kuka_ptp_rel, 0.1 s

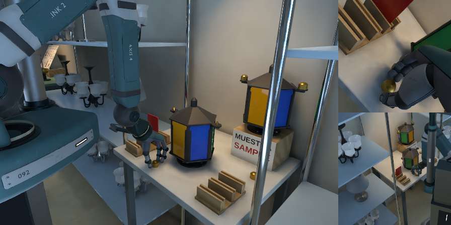R joints -67 42 139 -37 -7, 205 373 18, 7 -3 -100, 29 96 -1, 33, tips 15 23 124, 24 71 126, 6 71 125. Torso joints 651. Base. Camera 502 -223 427, -36 88 -32, 93 38 0

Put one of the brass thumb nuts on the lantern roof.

GRIP(25.4)
SET_thumb({thumb_x 0.1, thumb_y 1.6, thumb_z 0.0})
SET_index({index_x 0.0, index_y -2.4, index_z 0.0})
SET_middle({middle_x 0.0, middle_y -2.4, middle_z 0.0})
